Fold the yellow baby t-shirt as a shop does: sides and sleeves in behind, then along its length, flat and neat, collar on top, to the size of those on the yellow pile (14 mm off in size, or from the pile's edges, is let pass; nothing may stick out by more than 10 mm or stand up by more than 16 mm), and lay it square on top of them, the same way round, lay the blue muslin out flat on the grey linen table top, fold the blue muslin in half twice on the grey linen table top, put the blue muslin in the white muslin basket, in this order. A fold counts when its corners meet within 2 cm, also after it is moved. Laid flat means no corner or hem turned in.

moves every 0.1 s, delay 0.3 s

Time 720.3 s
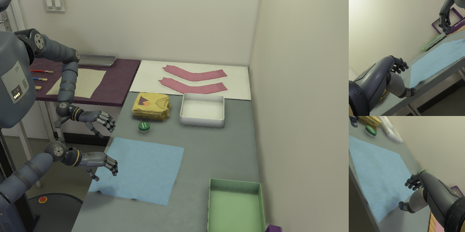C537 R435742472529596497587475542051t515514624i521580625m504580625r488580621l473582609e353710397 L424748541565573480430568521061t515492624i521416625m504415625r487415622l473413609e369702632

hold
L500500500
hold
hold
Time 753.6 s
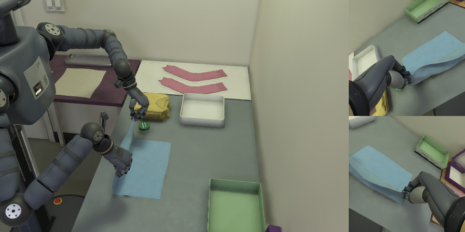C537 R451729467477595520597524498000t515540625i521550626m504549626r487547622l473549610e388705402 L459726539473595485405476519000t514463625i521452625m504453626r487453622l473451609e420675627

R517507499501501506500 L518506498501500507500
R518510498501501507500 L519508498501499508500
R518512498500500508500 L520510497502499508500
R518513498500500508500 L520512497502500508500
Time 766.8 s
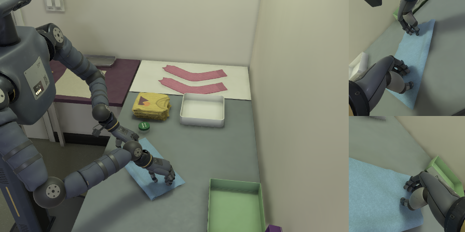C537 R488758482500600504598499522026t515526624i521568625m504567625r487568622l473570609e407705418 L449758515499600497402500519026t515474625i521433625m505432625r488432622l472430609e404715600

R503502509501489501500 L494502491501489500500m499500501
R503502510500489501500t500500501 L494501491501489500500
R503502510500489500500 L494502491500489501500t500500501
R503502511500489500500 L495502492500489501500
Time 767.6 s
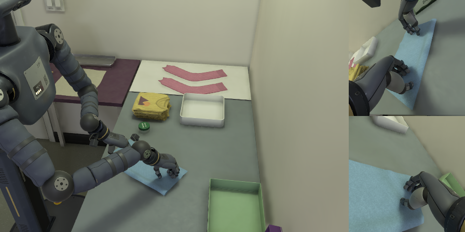C537 R492758489499600503586500551027t514526625i521568625m504568625r487568622l473570609e414701420 L444758508501600497401500484026t515474625i521433625m504433626r488432622l472430609e398724583

R500503511501489500500 L498502491500489500500
R499503512501489501500 L497501491500489500500
R498503512500489501500m499502501 L497501491500489500500
R498503512500489500500t501501499 L498501492500490500500t500500499m500500499
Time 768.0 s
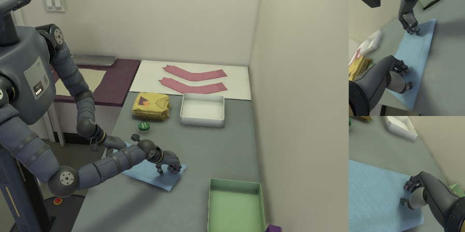C537 R493758493498600503576500564027t515526625i521568625m504568625r487568622l473570609e418699423 L442758504501600497405500468026t515474625i521433625m504433626r488432622l472430609e395726574

R497502511500490500500 L498501493500491501500
R496502510500491501500m500502501 L497501493500491501500
R495502509500492501500 L497501494500492500500
R494502508500493500500t499499501m501502501 L496501496500494500500
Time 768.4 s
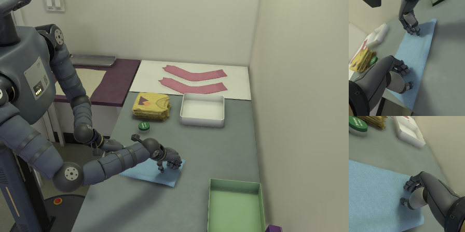C537 R493758498498600503565499576026t515526624i521568625m503568625r487568622l473570609e420697426 L441758500502600497412501453026t515474625i521433625m504432626r488432622l472430609e393727565

R493502506500495500500 L495501496500495500500t500500501m501500501
R492502505500496501500 L494501497
R491502504 L493502499500498500500
R490502503m500501500 L493502500
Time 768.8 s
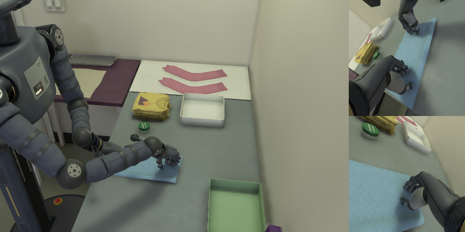C537 R491758502498600503555499583026t516527624i521568625m504568625r487568622l473570609e422697428 L439759498502600498418500443026t515474624i521433625m504432625r488432622l472430609e391727559

R491503502 L492502501
R492503501t501499500 L493501501t500502500m499500500
R494503501 L496501501
L498501501t500502500
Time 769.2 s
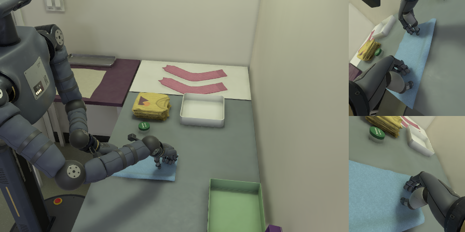C537 R488758503497600503552499585026t515527625i521568625m504568626r487568622l473570609e421697428 L436759497502600498421500439025t515472624i521433625m505432625r488432622l472430609e389728557

Rt501499500m500500501
R498503500
hold
Rt501499500m500499500 L500501500
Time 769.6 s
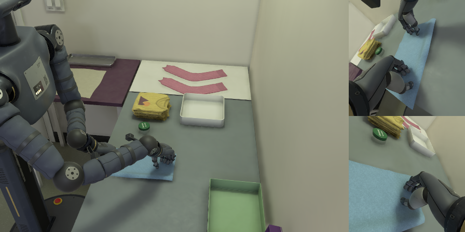C537 R486758504497600503552499585026t515527624i521568625m504568625r487568622l473570609e420698427 L434759497502600498421500439026t515474624i521433625m504433625r488432622l472430609e388728558

R497503500499499501500 L498501500
R494503500 L496501500
R492503501m500501500 L494502500t499501500
R492502501500499501500 L493502500500501500500
R492502502 L493501500m500500501
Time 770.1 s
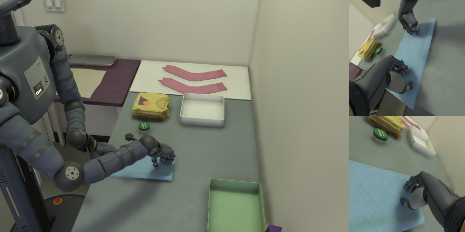C537 R485758504497600502552499586026t515526624i521568625m504567625r487568622l473570609e420698427 L434759497502600498420500439026t515474624i521433625m504433625r488432622l472430609e388728558

R493503502m500501501 L494501501
R493503501500499500500t500499500 L494501501
R492502501 L494501500500501500500
R494502501 L495501500
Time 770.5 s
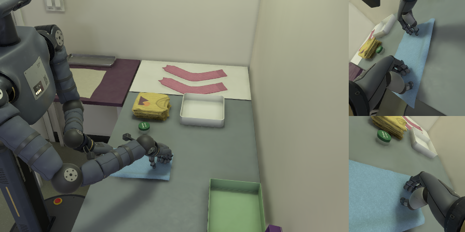C537 R483759504497600503551499586026t515526624i521568625m504567625r487568622l473570609e419698426 L431759497502600498420500440026t515474624i521433625m504433625r488432622l472430609e386728558

hold
hold
Lm500499500
hold
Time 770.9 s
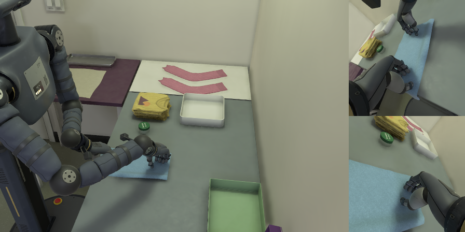C537 R481758504498600503550499587026t515526624i521568625m504567625r487568622l473570609e418699424 L429759498502600498419501441026t515474624i521433625m504433625r488432622l472430609e385728559

hold
Rt500500501 Lt500500501
hold
Lm500499501
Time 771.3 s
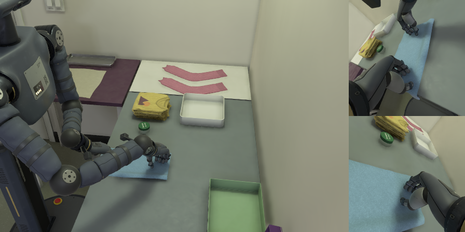C537 R481758504497600503550499587027t515526624i521568625m504567625r487568622l473570609e418699424 L429759498502600498419501441026t515474624i521433625m504433625r488432622l472430609e385729559

R498503500
hold
R499500500500501501500 L500499500500501500500
R499497500500502501500t500499500 L500496500500502500500t500501499
R499492501500504500500m500501500 L501491501500504500500e496501501
R499488500500506500500 L501488502500506500500t500500499m500500499e495501503
R498486499501508498500m500499499 L499487503499508498500
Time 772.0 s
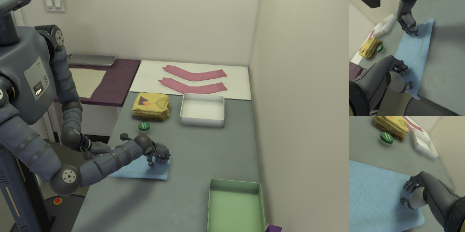C537 R480758504497600503551499586026t515527625i521568625m504568626r487568622l473570609e418699424 L429758498502600498419500441026t515474625i521433625m504432626r488432622l472430609e385729559

R496486497502510497500 L499486506499510496500
R491487494503511496500t500501500 L499487510499511495500
R487487492504511496500 L499488513498511495500
R484488491504511496500 L498489515498511495500
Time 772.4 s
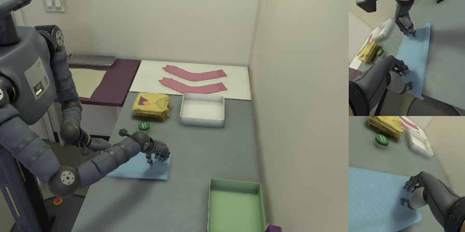C537 R480754504498600503558498582027t515526625i521568625m504568625r487568622l473570609e417699422 L429754498503600497414501448026t515474624i521433625m504432625r488432622l472430609e384729561

R482489490503512496500 L498491517498511495500e496497531
R481491489503512495500 L498493517498511495500e489497531
R480493490503511495500 L498494517498511495500e491495533
R479495491504510495500 L497496516499511493500e497492535
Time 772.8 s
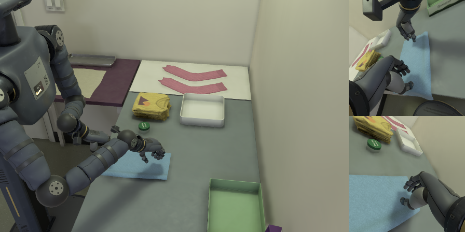C537 R475748501505599509571490570026t515526625i521568625m504567625r487568622l473570609e409702415 L428748504510599494407507464026t515474624i521433625m504432625r488432622l472430609e385728573

R479497492504510494500 L497498514499511492500e500489537
R477498492504509493500 L495499514499512491500e501486538
R475499493505508493500 L494499515499512491500
R474499492505508493500 L494499515498512491500
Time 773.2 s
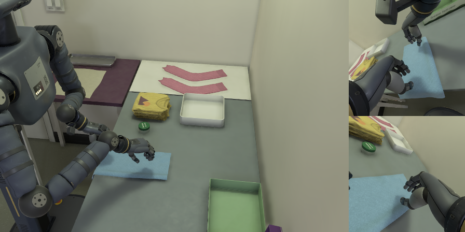C537 R467744497515598512580481556026t515527625i521568625m504567625r487568622l473570609e396707409 L428745511517598489403514480026t515474624i521433625m504432625r488432622l472430609e382726587

R472499493504509493500 L494500515498512490500
R471499494504509492500 L493500514499512490500
R470499495504508492500 L492500513499512490500
R470500497504508492500e453505505 L492500512499512490500
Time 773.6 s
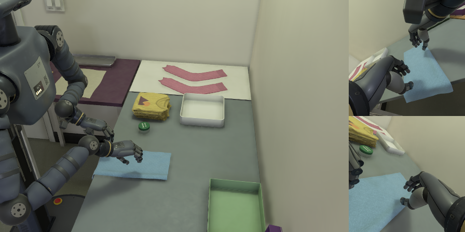C537 R457743493527595517585468543026t515527625i521568625m504567625r487568622l473570609e379713407 L426745517528595483404528498026t515474624i521433625m504432625r488432622l472430609e382719605

R470500499504508492500 L491501510499511491500
R471501500504507492500 L491501508499509491500
R471502502503506492500 L491502505499507490500
R470503504502505492500 L490504504499504491500
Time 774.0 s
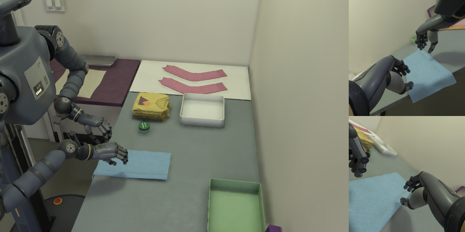C537 R444743491540590519585456529026t515527625i521568625m504567625r487568622l473570609e358716408 L423744523538589476411542515026t515474624i521433625m504432625r488432622l472430609e381709619

R469505505502504492500 L490505504499502491500
R468507504502503491500e456488514 L489507503499501491500e495501500
R468509504501503491500e464486511 L489508503499500491500e496502498
R471510505501503492500 L490509502499501491500
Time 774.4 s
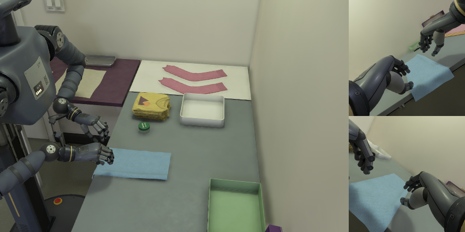C537 R431743492552583519581445519026t515527625i521568625m504567625r487568622l473570609e336716414 L419745525548583470420555523026t515474624i521433625m504432625r488432622l472430609e379704625

R474511505502503492500 L490511502499501491500
R478512504502502491500 L491512502499501491500
R482513504501501491500 L493513501499501491500
R486517503500501491500 L493517499499500491500
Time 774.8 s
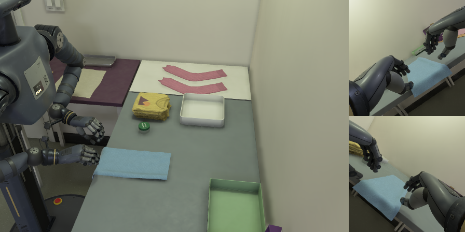C537 R417746494563575518574435513026t515527625i521568625m504567625r487568622l473570609e320710419 L415748526558575468429566524026t515474624i521433625m504432625r488432622l472430609e377704624

R488521502499500491500 L493520498499500491500
R490523502499500492500 L495521498499500492500
R493522502500500493500 L496520497499500493500
R496517502500500494500 L497516497500500495500
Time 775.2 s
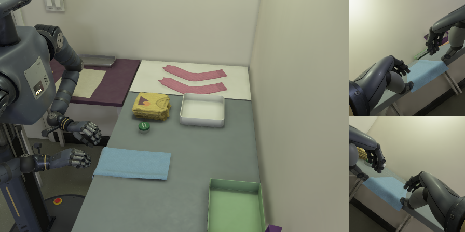C537 R409752495573566518565425510026t515527625i521568625m504567625r487568622l473570609e321710419 L411754527568565466439576523026t515474624i521433625m504432625r488432622l472430609e375708621

R498512501499500497500 L498511499500500497500
R500506500499500499500 L499505500500500498500
hold
hold
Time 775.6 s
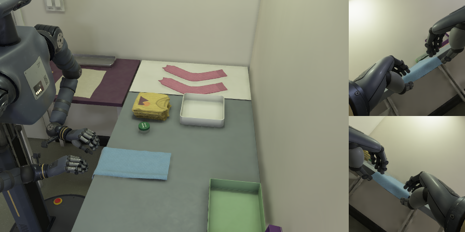C537 R406761496580557517556418511026t515527625i521568625m504567625r487568622l473570609e325714421 L410762525575557465448582522026t515474624i521433625m504432625r488432622l472430609e373713615

R500503500500500498500t500496499i500503500m500504500r500504500l500503500 L500501500500500499500t500505500i500495500m500495500r500495500l500495500
R501505500500500495500t500488499i500512500m500512500r500511500l500510500 L500503500500499496500t500514500i500486500m500487500r500488500l501488500
R501506500501501493500t500482500i500517500m500517500r501514500l500515501 L501505500499499494500t500517500i500483500m500483500r500484500l501485500
R501507501501501492500r500513500 L500507500498499493500m500488500r500487500
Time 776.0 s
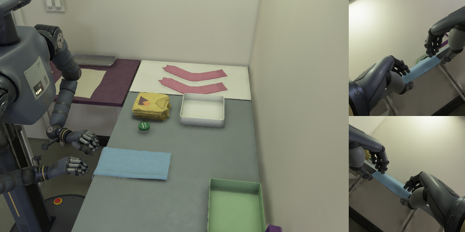C537 R406763496581556517555417511026t515527625i521568625m504567625r487568622l473570609e326715422 L409763525576555465449583522026t515474624i521433625m504432625r488432622l472430609e373714614

R502506501500500492500t500492500m500507500r500508499 L501506499498499492500r500493500
R503505501499500492500l500503499 L502505499498500491500l499497500
R505504501500501491500 L505504499498500491500
R507503500501501491500r500501500 L506503500498499492500
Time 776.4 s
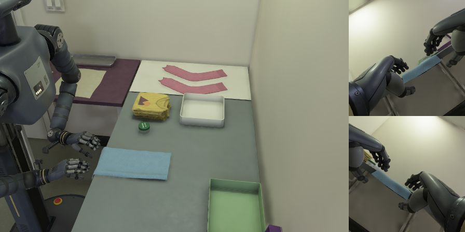C537 R406765496586548517546412510057t515511625i521583625m504583625r488582622l473585610e329718425 L409765525580548466456588520058t515490624i521416625m504416625r488416622l473415610e372716610

R510501500501500493500 L509501500498499493500
R512500499501500494500 L511500499497499494500l500499500
R514499499501501495500e507505507 L513499498498500496500l500500499
R515499499 L515499498500500498500
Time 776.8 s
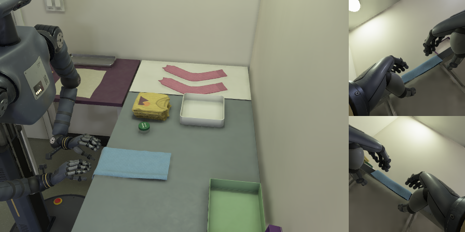C537 R409766497592535516534407510062t515508624i521585625m504585625r487585621l472588609e334721429 L411766525586536465468593517062t515492624i521415625m504415625r488414622l472412610e373719605

R515499498500500499500 L515499498500500499500
R515498498 L514499498l500500499
R513498498 L513498498l500500499
R511498499 L511497499l500500499
